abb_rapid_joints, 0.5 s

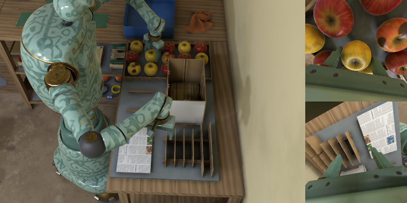R joints 98 63 -93 109 124 -106 0, 449 -318 203, -1 1 -100, -99 17 1, 78. L joints 66 62 -80 114 107 -96 -51, 378 280 64, -13 -7 -99, 74 -67 -4, 70. Torso joints 339. Base. Camera 483 -1120 1454, -5 61 -79, 100 5 -2
T_ROB_R: MoveAbsJ [98.4,63.1,-93.4,109.3,124.4,-106.5,-0.4], vmax, fine, tool0;
T_ROB_R: g_MoveTo 78.1;
T_ROB_L: MoveAbsJ [65.5,61.9,-80.5,114.1,106.9,-96.5,-51.3], vmax, fine, tool0;
T_ROB_L: g_MoveTo 70.4;
Set_torso [339.4];
Set_base [0.0,0.0,0.0];

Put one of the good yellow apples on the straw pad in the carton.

T_ROB_L: MoveAbsJ [81.3,54.4,-79.8,113.3,126.0,-112.8,-44.4], vmax, fine, tool0;
T_ROB_L: g_MoveTo 67.0;
